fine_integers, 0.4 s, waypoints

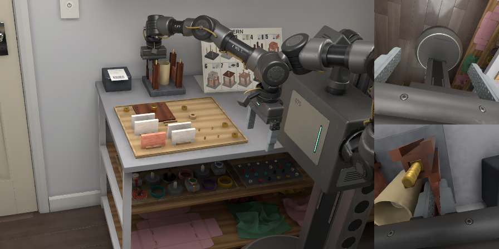R 422 -798 89, 0 1 -100, 100 -2 0, 11. L 370 111 307, 0 0 -100, 0 -100 0, 110. Base. Camera 969 1039 982, -32 -79 -52, -94 33 8
42188,-79841,8872,-22429,-21931,-44,1079,37020,11125,30728,31413,13,-12,11000,0,0,0

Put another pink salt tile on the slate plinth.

42236,-79848,8276,-22440,-21959,-49,2579,36991,11206,30724,31406,14,-4,11000,23,3,1
